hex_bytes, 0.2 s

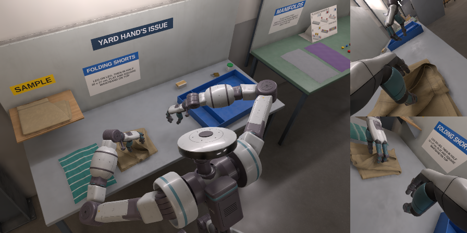R 26 1384 1245, 0 100 0, -92 0 39, 30, tips 21 33 153, 30 83 155, 6 84 154. L -232 1457 1083, 10 99 8, -71 13 -69, 76, tips 21 -10 154, 30 -106 155, 5 -106 155. Base. Camera 2328, 2 73 68, 100 -2 0

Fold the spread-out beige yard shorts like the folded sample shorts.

800800800800800800BF38008008008008008008008008008067EE81E80680180065D8067CC8007FA8288007FF80D7FF800800800
